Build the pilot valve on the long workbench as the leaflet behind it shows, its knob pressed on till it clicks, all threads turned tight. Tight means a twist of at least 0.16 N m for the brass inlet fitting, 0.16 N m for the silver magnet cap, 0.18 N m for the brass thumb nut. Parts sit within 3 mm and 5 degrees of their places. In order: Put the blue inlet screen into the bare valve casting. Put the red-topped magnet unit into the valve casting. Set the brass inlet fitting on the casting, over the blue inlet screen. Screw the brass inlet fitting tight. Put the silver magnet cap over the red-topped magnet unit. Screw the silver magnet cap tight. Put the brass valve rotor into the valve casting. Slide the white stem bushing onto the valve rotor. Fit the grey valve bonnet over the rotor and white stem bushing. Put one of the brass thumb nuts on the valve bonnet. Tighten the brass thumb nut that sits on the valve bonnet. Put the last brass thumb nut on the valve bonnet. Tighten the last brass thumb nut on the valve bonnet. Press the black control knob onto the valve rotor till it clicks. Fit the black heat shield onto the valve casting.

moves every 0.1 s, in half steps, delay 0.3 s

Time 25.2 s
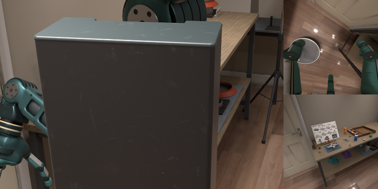C523 R413663486494599515541489591148t500416653i573542653m427542653e473618452

hold
R508498506502506504500t500506500i495497500m505497500
R519496515506514510500t500512500i490494500m510494500
R533494523507522516500t500511500i490494500m510494500
R543492530509526520500t500509500i491495500m509495500
R547490534511530522500t500506500i491495500m509495500
R547490536511530524500t500505500i491495500m509495500
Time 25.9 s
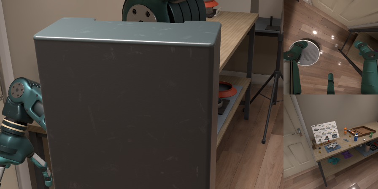C523 R415663488491598518547488588134t500425653i565538653m435538653e476619451

R545490536509530524500t500505500i491495500m509495500
R545492536507528524500t500507500i491495500m509495500
R545492536507528526500t500508500i491495500m509495500
R545492534507528528500t500508500i490494500m510494500
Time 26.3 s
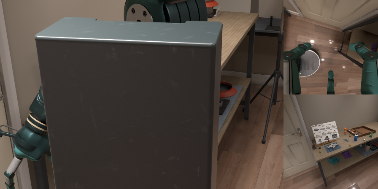C523 R424660495479594528565492575112t500433653i555532653m445532653e487625446

R541492531505526526500t500508500i490494500m510494500
R535492527505522522500t500508500i490494500m510494500
R525494519503516514500t500508500i490494500m510494500
R512498508502508506500t500509500i489494500m511494500
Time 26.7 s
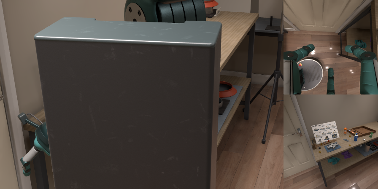C523 R433658502469588537580503560089t500442653i544525653m456525653e497628439

Rt500512500i489494500m511494500
Rt500512500i489493500m511493500
Rt500513500i490494500m510494500
Rt500513499i494497499m506497499
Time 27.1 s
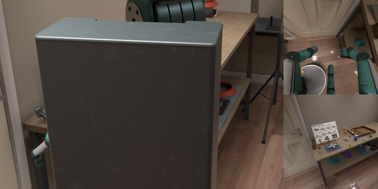C523 R437657506465584541584510553063t500453653i532518653m468518653e501629435

Rt500513499i496498499m504498499 B501500498
Rt500505498i492495497m508495497 B505500489
Rt500515493i477487488m523487488 B512500472
Rt500503501i500500501m500500501 B519499453
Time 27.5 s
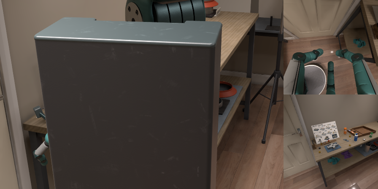C523 R437657506465584541584509553036t500469653i521512653m479512653e501629435

R504502506t500510497i491495495m509495495 B525499439
R506502508t500518492i483490488m517490488 B528498433
Rt500497502i509505503m491505503 B528498434
B524499442
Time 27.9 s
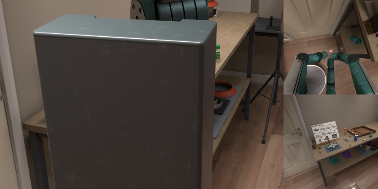C523 R448657516469584545589509545012t500480650i510506649m490506649e505629439

B518499458
B510500476
R495498495 B505500491
B506500500
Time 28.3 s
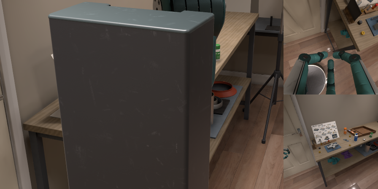C523 R470658534476584549595509530016t500482651i513508650m487508650e515629448

R495500497 B512500501
B520500501
B528500500
B535500499
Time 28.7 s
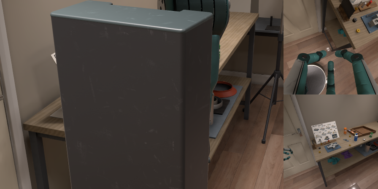C523 R477657537479584550596509526029t500477652i520511652m480511652e518629451

B541500499
B547500499
B553500499
B558500498
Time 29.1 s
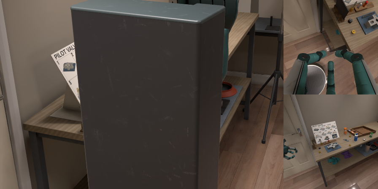C523 R483657548479584550596509526029t500477652i520511652m480511652e523629459

B562500498
B566500498
B570500498
B573500498
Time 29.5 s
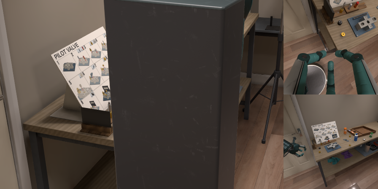C523 R493657564479584550596509526029t500477652i520511652m480511652e534629477

B575500498
B577500498
B578500498
B578500498
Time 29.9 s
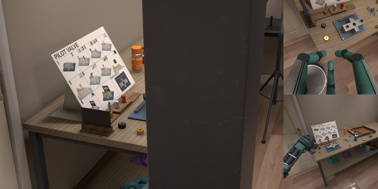C523 R510657591479584550596509525029t500477652i520511652m480511652e549629501

B577500499
B576500499
B574500498
B572500498
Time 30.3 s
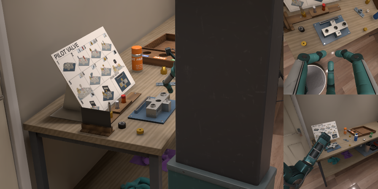C523 R528658619479584550596509525029t500477652i520511652m480511652e565629528

B569500498
B565500498
B560500498
B555500499
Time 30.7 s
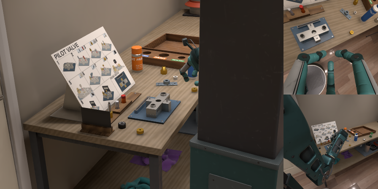C523 R544658644479584550597509524029t500477652i520511652m480511652e582629554

B550500499
B544500499
B538500499
B531500499
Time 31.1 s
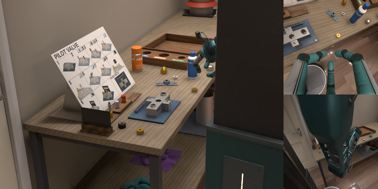C523 R558658665479584550597509524029t500477652i520511652m480511652e595629575

B524500500
B517500500
B510500500
B506500500
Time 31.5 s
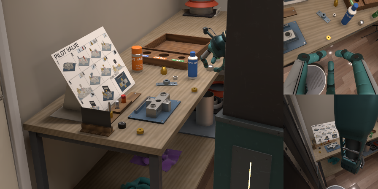C523 R566658678480584550597509524029t500477652i520511652m480511652e604629589

B511500498
B523500495
B538499491
B550499488
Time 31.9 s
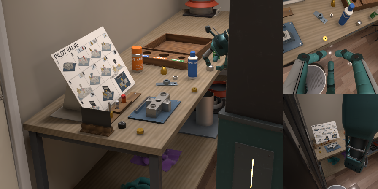C523 R568658681480584550597509524029t500477652i520511652m480511652e607629593

B560499487
B565499487
B566499485
B563499486
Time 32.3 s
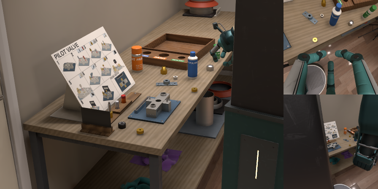C523 R580657695481584551597509521029t500477652i520511652m480511652e615629604

B557499488
B548499490
B536499492
B523500496
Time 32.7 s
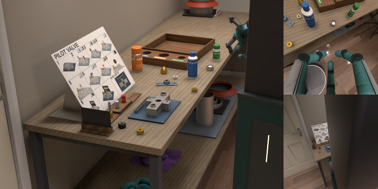C523 R600658718483584551598509517029t500477652i520511652m480511652e631629625

hold
B502500504
B502500509
B505500516
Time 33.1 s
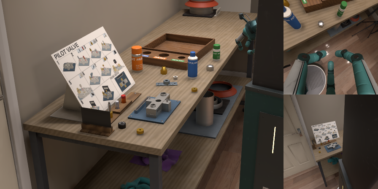C523 R611658730484584551598510515029t500477652i520511652m480511652e641629638

B508500523
R505502507 B510500529
B512500535
B513500541
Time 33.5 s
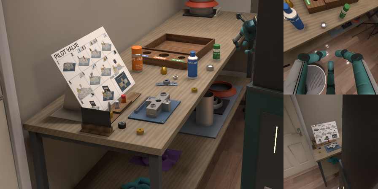C523 R607657728483584552598509518029t500477652i520511652m480511652e642629639

B515500546
B517501552
R498500500 B519501557
B521501562
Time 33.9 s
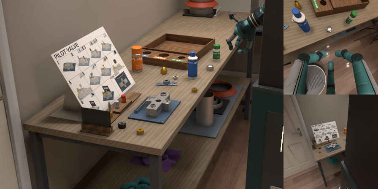C523 R600658730478584550596509526029t500477652i520511652m480511652e641629644

B522501566
B524501571
B525502576
B526502580
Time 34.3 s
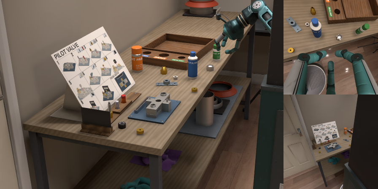C523 R584657730470584545590509543029t500477652i520511652m480511652e640629651

B527502583
B528502584
B529502587
B529503590
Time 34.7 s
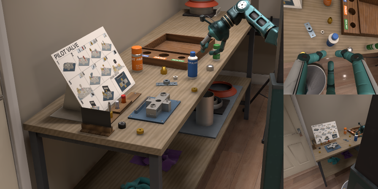C523 R567657726462584539580509559029t500477652i520511652m480511652e637629661

B530503591
B530503592
B530503591
B530503592
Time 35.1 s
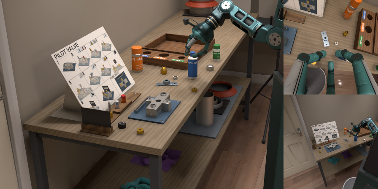C523 R544657716453584527561509579029t500477652i520511652m480511652e630629671

B531503590
B531503589
B530503588
B529503587
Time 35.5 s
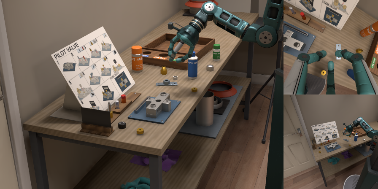C523 R526657701448584514539509592029t500477652i520511652m480511652e621629679

B528503585
B528503582
B527503579
B526502575
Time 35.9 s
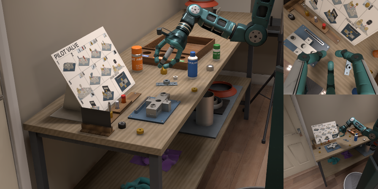C523 R513657682446584500514509599029t500477652i520511652m480511652e610629685

B524502572
B523502569
B522502566
B520502561
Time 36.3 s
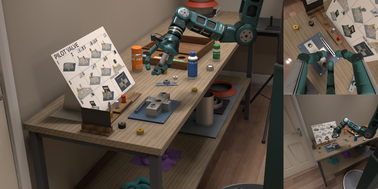C523 R505657664447584488492509599029t500477652i520511652m480511652e599629688

R500500500 B519502555
B517502550
B515502545
B513502539
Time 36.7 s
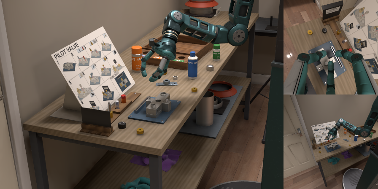C523 R502657649450584479476509597029t500477652i520511652m480511652e589629689

B511501534
R500500500 B509501528
B507501523
B505501517
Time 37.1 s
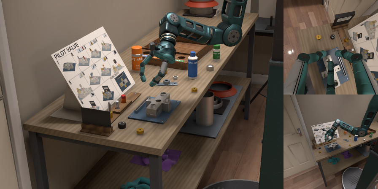C523 R501657636453584472462509592029t500477652i520511652m480511652e583629688

R500500502 B503501510
hold
hold
hold
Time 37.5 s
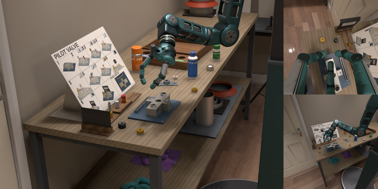C523 R501658631455584470457509590029t500477652i520511652m480511652e579629687

R489504511496510498500 B500500500
R476508522492520495500
R462512533489530493500
R457512537487536493500
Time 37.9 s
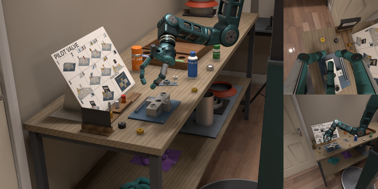C523 R502658631455584470456509590029t500477652i520511652m480511652e579629687

R455512539485538493500
R457514539485538493500
R457514539485538493500
R455514539486538495500
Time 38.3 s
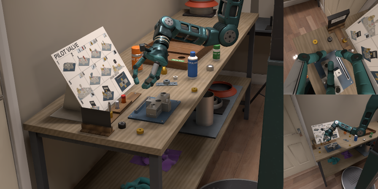C523 R494660638453584473478519596029t500477652i520511652m480511652e579629688

R455512539486536495500
R455512539486536495500
R455512537484538495500
R457514537484538497500
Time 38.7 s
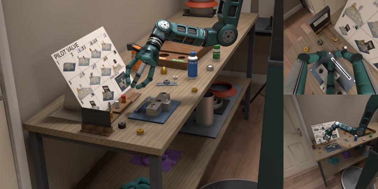C523 R484663646450584477505529595029t500477652i520511652m480511652e578629689

R457514539484538497500
R457516539486536497500
R462524533488530497500
R472534524490524499500
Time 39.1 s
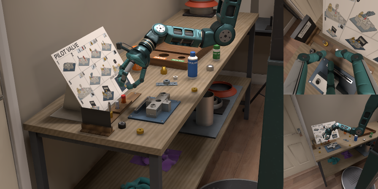C523 R476665653448583480527538588029t500477652i520511652m480511652e576628689

R485536513494514500500
R496530504
R500516502
hold
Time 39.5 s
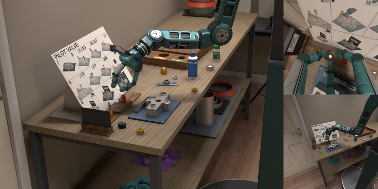C523 R468671660446582484547546575029t500477652i520511652m480511652e574628690

hold
hold
R500504494503500488500
R497508490506500477500
R495508490510500469500
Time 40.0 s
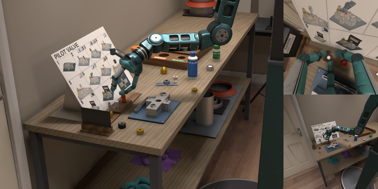C523 R468674660445582484548546575029t500477652i520511652m480511652e573628690

R495512492510500467500
R495510490509500465500
R497512490509500465500
R497512490511500465500
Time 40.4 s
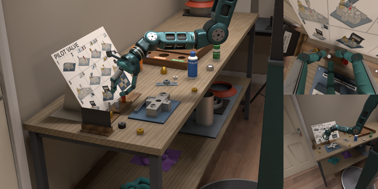C523 R468675659453588487552539576029t500477652i520511652m480511652e568627688

R495514490509500465500
R495522490510500467500
R497530492508500471500t500503500i499499500m501499500
R500534494505500482500t500505500i497498500m503498500
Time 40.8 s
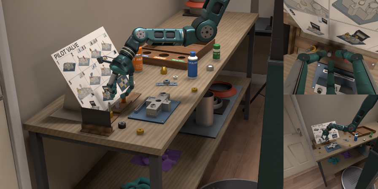C523 R468678657479598494560517578029t500477652i520511652m480511652e556622686

R500528498503500490500t500505500
R500518500t500505500i497498500m504498500
R500506500500498500500t500505500i497498500m504498500
Rt500505500i497498500
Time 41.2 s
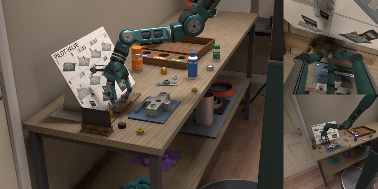C523 R468684656499600499562501579026t500480652i519511652m481511652e543615682

Rt500505500i496498500m504498500
Rt500505500i496498500m504498500
Rt500505500i496498500m504498500
Rt500505497i494496497m506497497
